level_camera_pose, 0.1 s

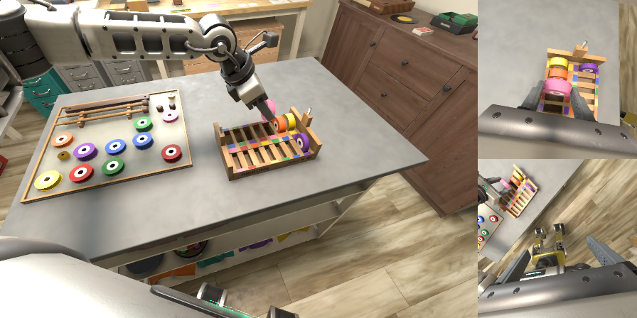R 225 -46 133, 0 100 0, 96 0 -28, 110. L 68 320 417, 52 84 17, 23 5 -97, 51. Base. Head 16 52. Camera 428, 0 79 62, 100 0 0
R556488283500600500596500472110 L517580354552584517523505403051 B500500500 E500500

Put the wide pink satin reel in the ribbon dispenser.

L519588355563575519528500404045 E499499
